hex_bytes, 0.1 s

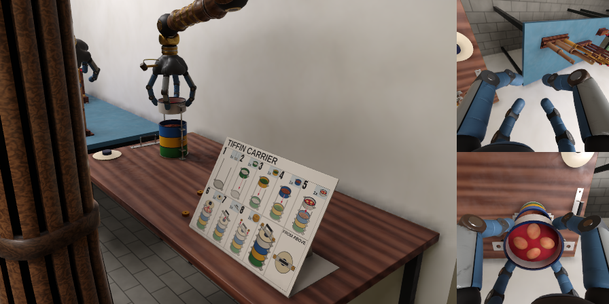R -216 362 1585, 0 100 1, 13 -1 99, 102, tips 0 -59 178, 61 1 179, 0 63 179, -61 1 178. L -575 279 1649, -5 76 64, -99 -13 8, 56, tips 0 38 179, 37 0 179, 0 -38 179, -37 0 179. Base. Camera 581, 0 34 94, 100 0 0

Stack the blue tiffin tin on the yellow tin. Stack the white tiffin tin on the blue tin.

7FA80A82F8008008008DE800800800800800800800800800800800800800800800800800800B68800800800800800800800800800800800800800800800
